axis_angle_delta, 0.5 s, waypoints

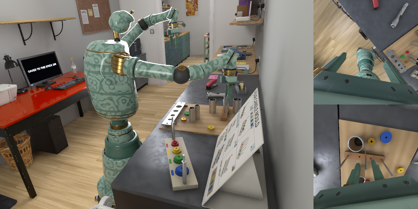R 621 -370 128, -1 -1 -100, -25 -97 1, 32. L 474 111 368, 0 0 -100, 0 -100 0, 110. Base. Camera -3 -1360 569, 19 90 -38, 97 -24 -8

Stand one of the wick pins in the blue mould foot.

right position: -0.1 -0.1 -2.9; rotation: 0.72 -0.10 0.68 0.1
left position: 0.0 0.0 0.0
base: 0.0 0.0 0.0
